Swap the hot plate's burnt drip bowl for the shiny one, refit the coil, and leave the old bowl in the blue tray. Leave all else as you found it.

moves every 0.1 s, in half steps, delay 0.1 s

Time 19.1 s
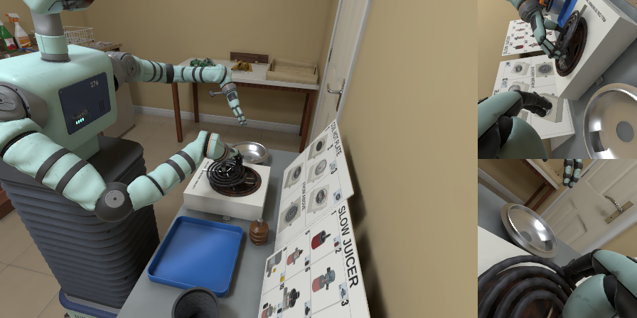C533 R499633439511598514564482575056t512505605i517578607m504569605e432604361 L506617507543590503480506598081t513522597i518400598m503400599e419585559

R494434483
R487440463498500502500
R480456438496500503500
R475470417496500503500 L497496496
R473478405497500504500t502513499m499499500 L496498486500498500500
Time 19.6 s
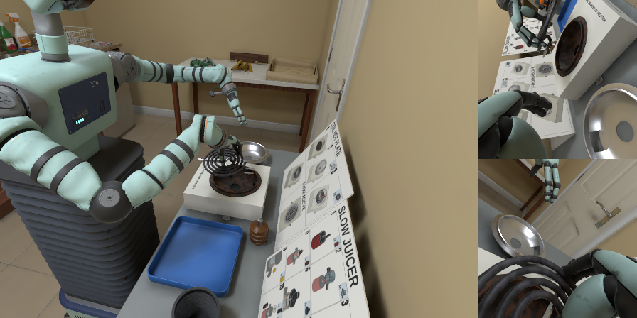C533 R496619429511599512564484575056t512505605i518578607m504569605e431599349 L506617507543590503480506598081t513522597i518400598m503400599e419585559

R473482401497500504500 L494498473
R472482399497500504500 L491502447502494502500
R470482399497500504500 L488506423502492502500
R470484399495500505500e457486437 L486506409502492500500e539524473
R470484399495500505500 L485506401502490500500e546534464
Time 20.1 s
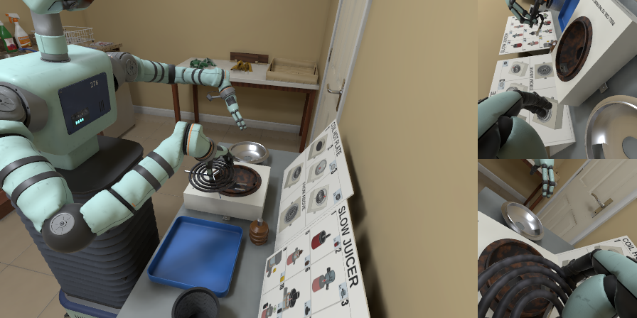C533 R489615405508599510565487575056t513505605i517579607m503569605e423597332 L505618496542591506475505597081t513522597i518400598m503400599e423586557

R473484401497500504500 L484506397502490502500e554536454
R473484401497500504500 L484506397502490502500e557540444
R470482399495500505500 L487506399502490500500e556542436
R470482399495500505500 L487506401502490500500e555540428
R471482401497502504500 L485508399502490502500e554540420
